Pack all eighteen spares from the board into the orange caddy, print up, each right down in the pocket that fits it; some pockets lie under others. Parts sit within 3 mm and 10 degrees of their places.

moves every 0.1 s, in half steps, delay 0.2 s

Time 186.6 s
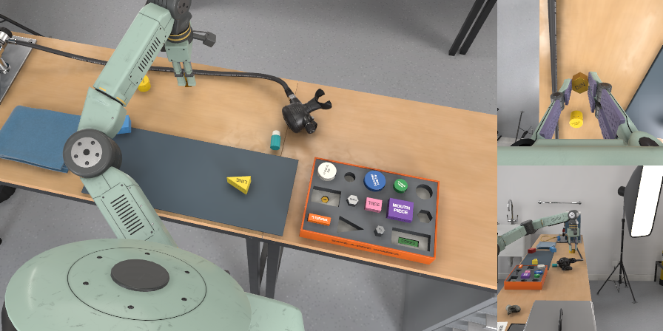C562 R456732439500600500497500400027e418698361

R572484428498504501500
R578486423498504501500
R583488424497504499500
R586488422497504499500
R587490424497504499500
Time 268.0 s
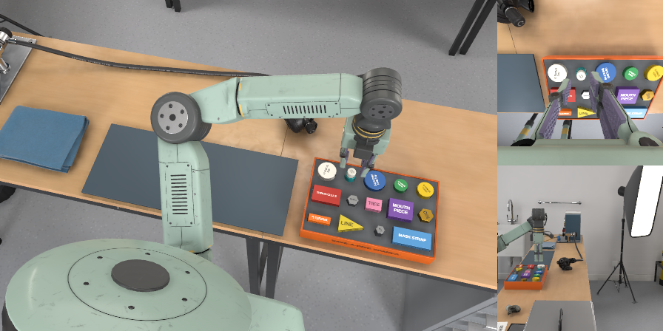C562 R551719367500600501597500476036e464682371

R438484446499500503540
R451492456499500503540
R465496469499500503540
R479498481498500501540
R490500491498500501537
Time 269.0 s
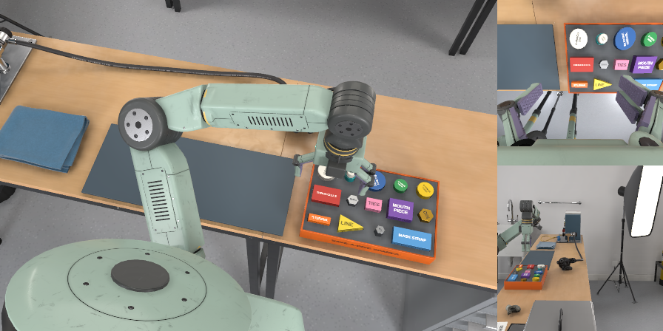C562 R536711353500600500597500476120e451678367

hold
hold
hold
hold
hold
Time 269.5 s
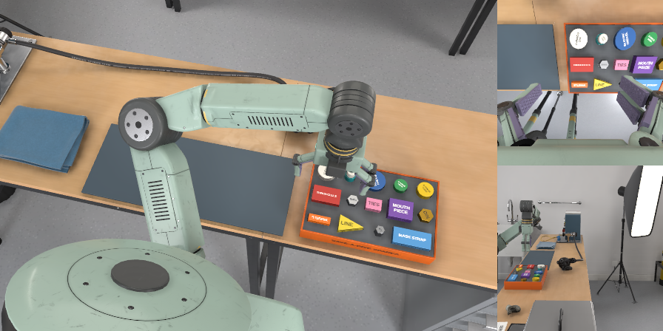C562 R536711353500600500597500476120e451678367

hold
hold
hold
hold
hold
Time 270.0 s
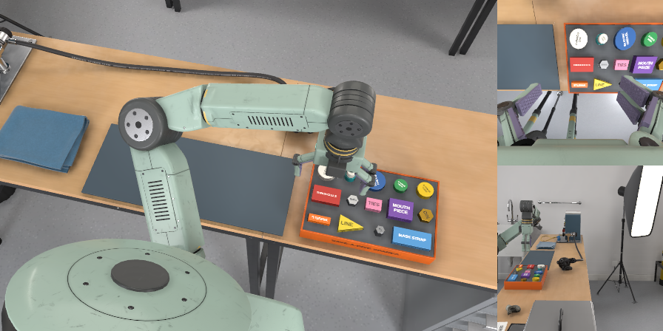C562 R536711353500600500597500476120e451678367

done
